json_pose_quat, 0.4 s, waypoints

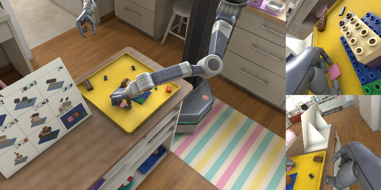R 520 -332 165, 21 79 -57, 97 -25 0, 23, tips 15 20 125, 15 73 125, 7 44 74, -10 41 66, -22 39 59. L 656 39 0, 17 5 -98, -28 96 0, 25, tips 17 -19 106, 16 -74 107, 6 -43 75, -10 -40 66, -22 -39 59. Base. Camera 1109 572 916, -49 -42 -77, -68 73 3
{"right": {"position": [0.520, -0.332, 0.165], "rotation": [0.283, -0.702, -0.541, -0.367], "gripper": 0.023, "thumb": [0.015, 0.020, 0.125], "index": [0.015, 0.073, 0.125], "middle": [0.007, 0.044, 0.074], "ring": [-0.010, 0.041, 0.066], "little": [-0.022, 0.039, 0.059]}, "left": {"position": [0.656, 0.039, 0.000], "rotation": [0.089, -0.141, 0.986, 0.013], "gripper": 0.025, "thumb": [0.017, -0.019, 0.106], "index": [0.016, -0.074, 0.107], "middle": [0.006, -0.043, 0.075], "ring": [-0.010, -0.040, 0.066], "little": [-0.022, -0.039, 0.059]}, "base": [0.000, 0.000, 0.000]}

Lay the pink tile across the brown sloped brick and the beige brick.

{"right": {"middle": [0.006, 0.044, 0.073], "little": [-0.021, 0.039, 0.059]}, "left": {"position": [0.656, 0.040, -0.001], "rotation": [0.089, -0.141, 0.986, 0.014], "gripper": 0.018, "thumb": [0.017, -0.023, 0.106], "index": [0.017, -0.069, 0.108], "ring": [-0.010, -0.040, 0.067], "little": [-0.021, -0.039, 0.059]}}
